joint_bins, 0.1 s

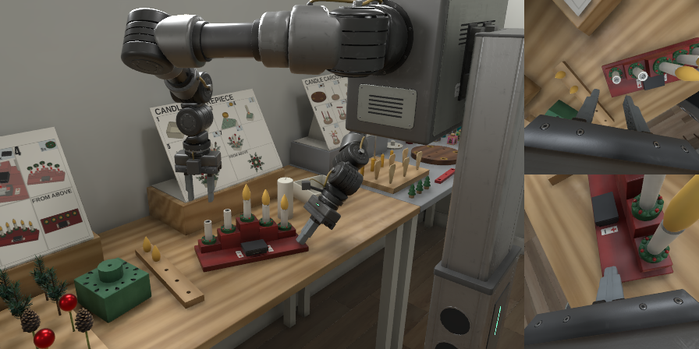R joints 52 12 -125 102 3 -48 74, 326 55 812, 29 55 -78, 88 -48 0, 0. L joints 92 30 -122 98 -59 -2 -82, 509 254 959, 0 0 -100, -85 -53 0, 44. Torso joints 883. Base. Camera -339 942 1432, 63 -69 -36, -74 -67 -2

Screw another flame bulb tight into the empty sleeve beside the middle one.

128 128 128 128 128 128 128 0 123 133 133 117 126 129 156 101 128 128 128 128
